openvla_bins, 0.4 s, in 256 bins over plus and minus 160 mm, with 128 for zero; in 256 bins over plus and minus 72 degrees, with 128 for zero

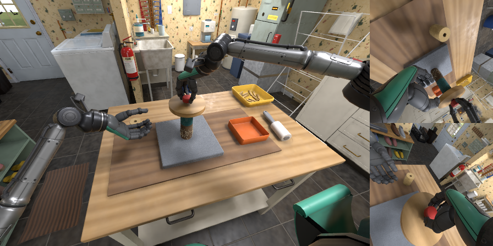R 8 -97 555, 0 75 66, -73 -45 51, 30, tips 17 26 124, 21 70 125, 4 72 125, -12 66 122, -28 68 109. L -144 -22 518, 86 -35 36, 5 -66 -75, 42, tips 15 -18 124, 21 -75 125, 4 -76 126, -12 -76 122, -27 -78 109. Base. Head -19 40. Camera 554, 1 -74 -67

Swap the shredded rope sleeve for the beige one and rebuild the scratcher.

130 127 128 128 74 80 40 127 129 128 128 127 127 128 126 128 128 127 128 128 126 128 128 128 128 128 128 128 111 128 128 128 128 128 128 128 128 128 128 128 128 128 128 128 128 128 128 128 128
